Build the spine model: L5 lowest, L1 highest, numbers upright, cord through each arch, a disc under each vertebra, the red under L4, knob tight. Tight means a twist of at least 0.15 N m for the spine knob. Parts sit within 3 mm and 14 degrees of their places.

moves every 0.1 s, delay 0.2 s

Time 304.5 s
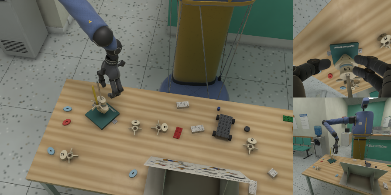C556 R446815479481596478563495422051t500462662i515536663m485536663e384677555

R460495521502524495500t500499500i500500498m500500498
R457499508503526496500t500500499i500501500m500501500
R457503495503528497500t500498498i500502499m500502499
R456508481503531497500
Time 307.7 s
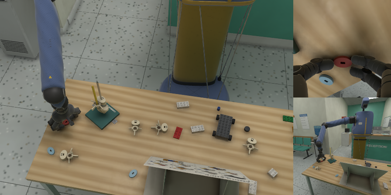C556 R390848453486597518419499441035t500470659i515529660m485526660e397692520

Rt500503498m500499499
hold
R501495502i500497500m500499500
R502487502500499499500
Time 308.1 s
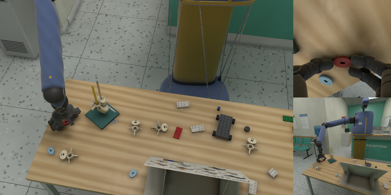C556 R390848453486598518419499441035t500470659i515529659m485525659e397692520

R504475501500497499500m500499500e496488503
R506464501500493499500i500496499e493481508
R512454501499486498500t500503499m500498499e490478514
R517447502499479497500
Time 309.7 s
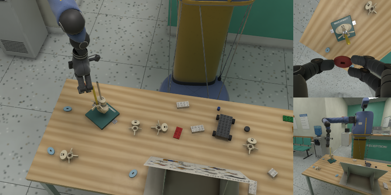C556 R424775461484598490546498411033t500471659i515529660m485524659e383666557

R520500510500487501500
R513502506500493501500
R506502503
hold
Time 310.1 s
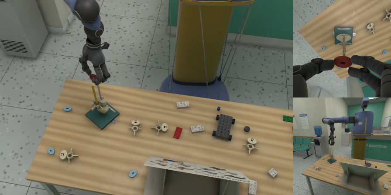C556 R436771466484598484572500430033t500471659i515529660m485524659e383666559

hold
R502498501
hold
hold
R502499501501499499500
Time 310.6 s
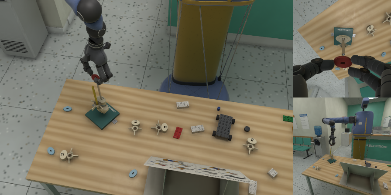C556 R437772466484597484573501432033t500471659i515529660m485524659e383666559

R502501501502499499500
R502503501503500499500
R502504501
R502504501502500499500e500498498
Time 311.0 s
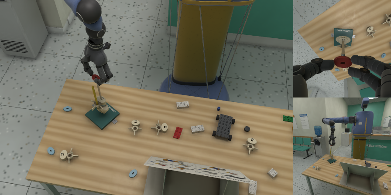C556 R437773466485598485574501433033t500471659i515529660m485524659e383666558

R501504502
R501504501
R502504501t500502500i500495498
R502503501
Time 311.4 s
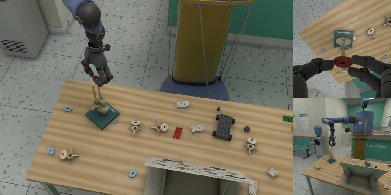C556 R437776466487598488574502432033t500471659i515529660m485524659e384666556

R501504501
R501504501
R501504501
R502503501
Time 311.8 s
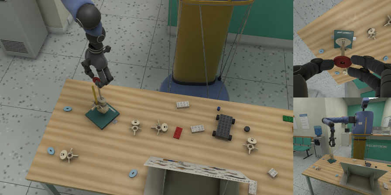C556 R438778466487598488574502433033t500470660i515528660m485524659e384666556

R502503501
R501502501
R501501501
hold
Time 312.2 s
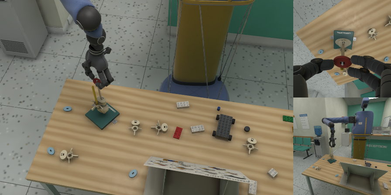C556 R438780466487598488574502433033t500470660i515528660m485523659e384667555

hold
hold
R501502501499500501500t500504499m500500501
R501506502
R502512502498500502500
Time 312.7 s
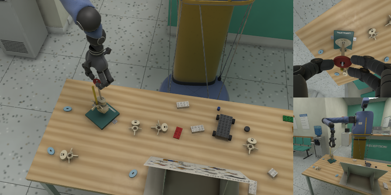C556 R438781466487598488574502432033t500470660i515528660m485524659e384667555

R502518501497500503500t500502499i500497499
R502524501496500504500
R502527502495500504500t500502498m500499499
R502529503495500504500t500504498i500496499m500498499e501507497
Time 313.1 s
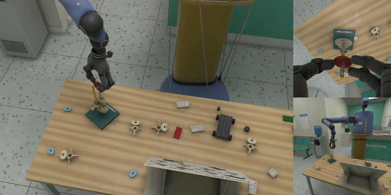C556 R438786466484598486574502432033t500471660i515528660m485524660e384668554

R501530502496500503500e501507496
R501529501e501506495
R502527502
R502525502
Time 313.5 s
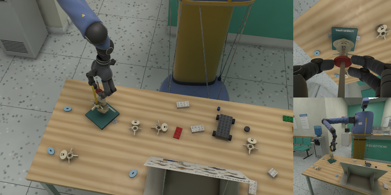C556 R438801466478596480573503432033t500471659i515528660m485524660e385672550

R501521502499500500500
R501514501
R501508501t500503499i500497499
R502504501t500501500i500499500m500499500
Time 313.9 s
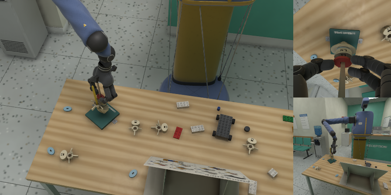C556 R438812466478595480573503432033t500471659i515528660m485524660e386674547

Rt500499500i500501500m500501500
Rt500497500i500502500m500502500
Rt500496500i500504500m500504500
Rt500493501i500508503m500510501
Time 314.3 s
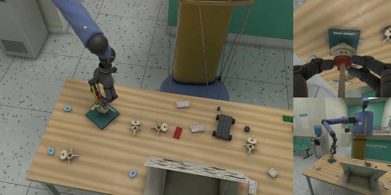C556 R438814466478595479573502432033t500471660i515528660m485525660e386675546

Rt500495500i500505501
hold
hold
hold
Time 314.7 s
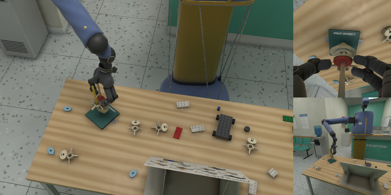C556 R438814466478595479573502432046t500465660i515534662m485532661e386675546

R502494502500499500500
R504490504501498500500
R507488507502495500500
R510489510503489500500
R511495513505481499500
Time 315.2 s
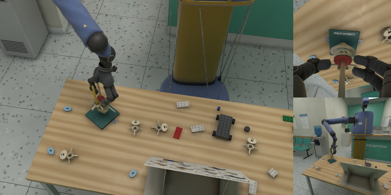C556 R438812467479595479574502433048t500464660i515535661m485535661e386675547

R508502516506475498500t500499501i500502502m500502502
R500505517506470497500
R491503517506468497500
R479497515505467497500
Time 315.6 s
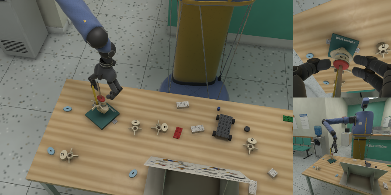C556 R442810472485597481589505455049t500463660i515535662m485535661e385674552

R470492511504467496500
R463491504503467496500
R459492494502467496500
R460495482501467496500
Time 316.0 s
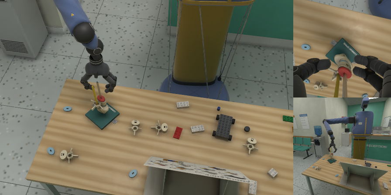C556 R434810478497599485600503502051t500463660i515537663m485537663e382672568

R464499471500469496500
R468505459499470496500e501502466
R471509451499471496500e504502449
R474511445498473497500
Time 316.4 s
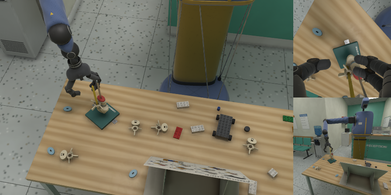C556 R418809471510599489587497548051t500463660i515537663m485537663e382671571

R478513444497475497500
R482515445496477497500
R483516443496478497500
R484517445496479497500
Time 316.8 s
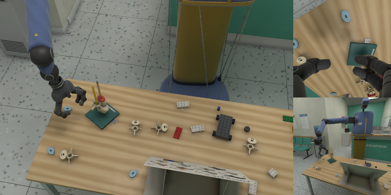C556 R406815449521598493561493579051t500463660i515537663m485537663e385672548

R485517445495480497500
R486518450495482497500
R489518455495484498500e536532438
R491519463495486498500e538533443
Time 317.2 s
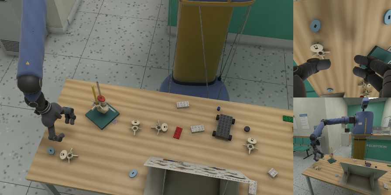C556 R399822424529596496532494595051t500463660i515537663m485537663e395678519

R493521472496489499500
R495518481497493500500
R499514491498497501500
R500509498499499501500
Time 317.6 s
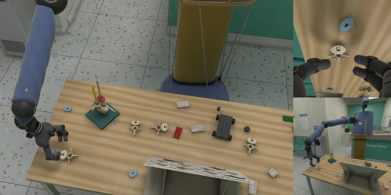C556 R394831407535594498510499599051t500463660i515537663m485537663e410689496

hold
hold
hold
hold
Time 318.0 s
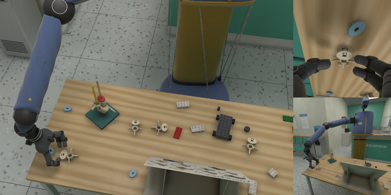C556 R394836404535594498507500600051t500463660i515537663m485537663e415694491

R503503503
R504508504500499500500
R505513504
R504514502
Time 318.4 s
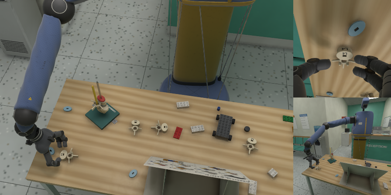C556 R394836404534594497507500600051t500463660i515537663m485537663e415694491

R503514502500500501500
R503512502
R502509502
R501506502t500505498i500496497m500495497
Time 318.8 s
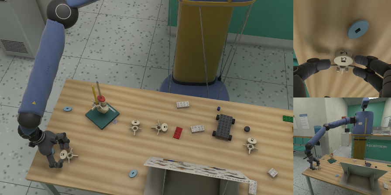C556 R395843405534594498506500600051t500463660i515537663m485537663e418699489

R501503502t500512498i500488497m500488497
Rm500488498
Rt500500499i500500499m500500499
Rt500501498i500499498m500500498
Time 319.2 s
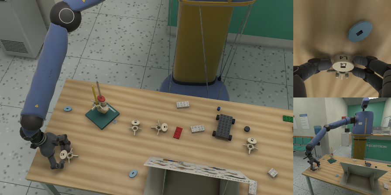C556 R395847405534594498506500600042t500467659i515533661m485532661e420702488

Rt500504496i500497497m500498497
Rt500505497
Rt500507498i500494498m500494499
R502493502m500494499
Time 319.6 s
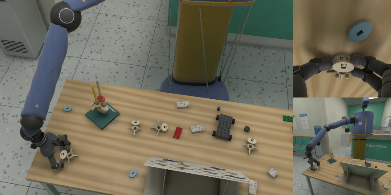C556 R395847405534594498506500600039t500469658i515531660m485531660e420702488

R502487502
R503478504501503501500i500493498
R505471509502506501500
R509464514503512502500
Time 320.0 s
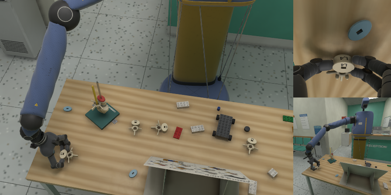C556 R395845405534594498506500600038t500470658i515531660m485530660e419700489

R513460519504519504500
R517459523505525505500
R520459526505529505500
R523457529505533505500
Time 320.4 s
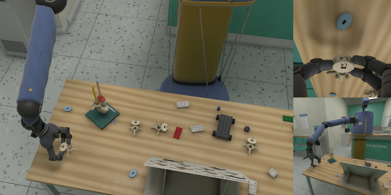C556 R398834408530595496519498598038t500470658i515531660m485530660e405688503

R524454531504536506500
R525453533503537505500
R525453533502537504500e485484540
R525454533501536504500e488483537
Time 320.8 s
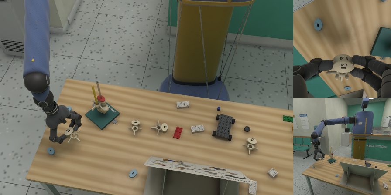C556 R406816419518598491561496579038t500470658i515531660m485530660e392678527

R525454531500536503500
R525456532499536503500
R524458532497535502500
R524462531496534502500
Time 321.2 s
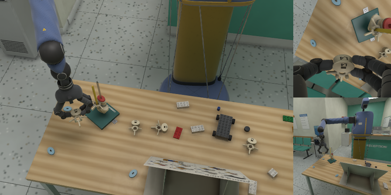C556 R416794435503599484596502529038t500470658i515531660m485530660e386671546

R524466532496533501500
R524470532495532501500
R523477533495530501500
R522484533495527501500
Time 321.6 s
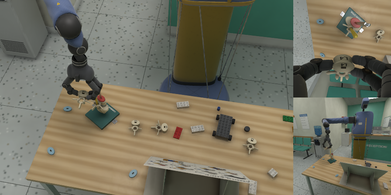C556 R426777448490597478597505478038t500470658i515531660m485530660e383669557

R519492530495522500500
R516498525496517500500
R510502517498511500500
R507504510499506500500
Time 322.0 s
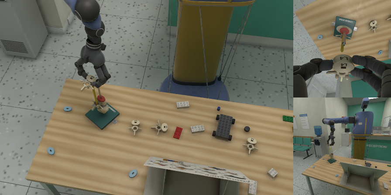C556 R433770460480595475583503444038t500470658i515530660m485530660e383668562

R504503505
hold
hold
hold
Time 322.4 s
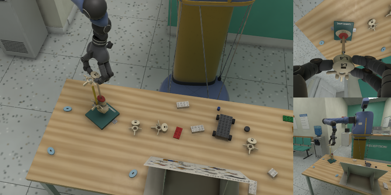C556 R437772466477594475574500433038t500470658i515530660m485530660e383669561

R502499502
R502501502500501498500
R502503501500501496500
R501503501500500496500
R502504502500500497500
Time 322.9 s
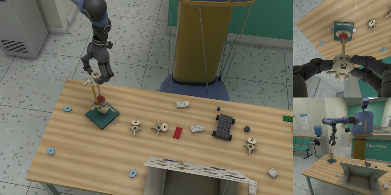C556 R437772466478594475574499432038t500470658i515530660m485530660e383669562

R502504501
R502504501499500499500
R501503501
R501503501
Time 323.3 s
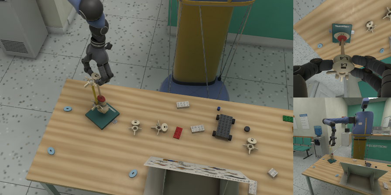C556 R437775466482595475573496432038t500470658i515530660m485530660e383669564

R501503501
R502504501
R502504501
R501503501
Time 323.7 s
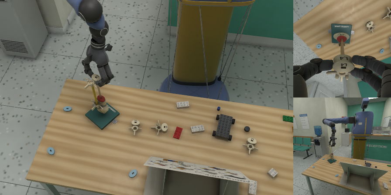C556 R437777466482595475573495432038t500470658i515530660m485530660e383669565

R501503501
R502503502
R502504502e500497501
R501504501
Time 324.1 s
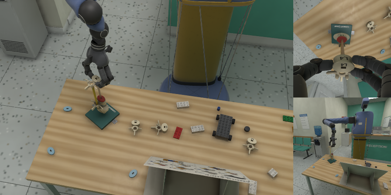C556 R437779466482595475573495432038t500470658i515530660m485530660e383670565

R501503500
R502503501
hold
hold
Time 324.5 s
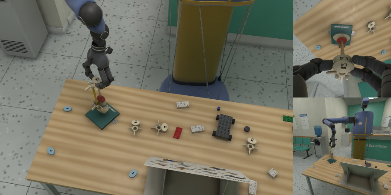C556 R437781466482595475573495432038t500470658i515530660m485530660e383669564

hold
R501502502
R501508502
R501515501
R501521501
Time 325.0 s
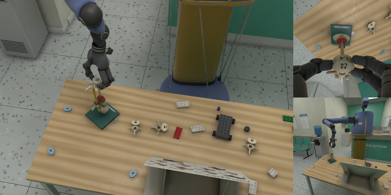C556 R437782466483595474573495432038t500470658i515530660m485530660e383669564

R501526501
R502529501
R501530501
R501529502
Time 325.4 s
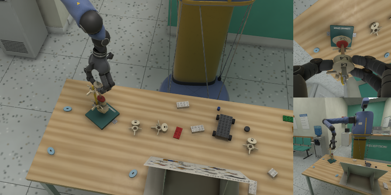C556 R437792466482595475573496432038t500470658i515530660m485530660e383671561

R501527502
R501524502
R501517502
R501510501t500504499i500495498m500496498
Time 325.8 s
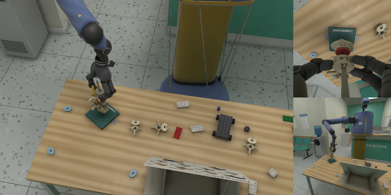C556 R437805466482595475573496432038t500470658i515530660m485530660e384675558

R501504501t500501500i500498500m500498500
Rt500499500i500501500m500501500
Rt500498500i500502500m500502500
R502499501t500496500i500504500m500503500
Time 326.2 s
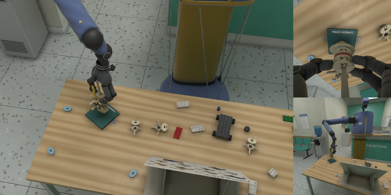C556 R437811466482595475573496432038t500470658i515531660m485530660e384677556

Rt500496501i500505502m500504501
Rt500495502i500505503m500505503
Ri500503502
Ri500501501m500502502
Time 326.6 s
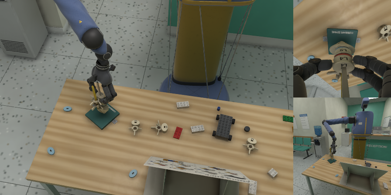C556 R437811467482595475573495432045t500466658i515534661m485533660e384677556

hold
hold
R502494502t500500501
R504490503500499500500
R507489506501497500500t500499501
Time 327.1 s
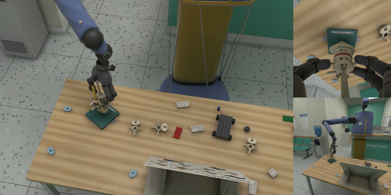C556 R437811467482595475573495432052t500463660i515537663m485537663e384677556

R510492510502494501500
R511501513502489501500
R511510517503484500500t500501498i500498498m500498498
R505515521503482500500t500503499i500498500m500498500
